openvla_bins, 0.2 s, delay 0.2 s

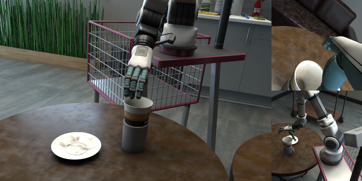R 15 6 798, -10 95 28, -18 26 -95, 96, tips 15 -36 106, 21 130 107, 4 130 108, -13 131 105. Camera 1117, 9 -93 -36

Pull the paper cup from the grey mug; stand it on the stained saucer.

128 137 132 128 128 128 255 128 137 135 128 120 135 128 119 136 128 120 135
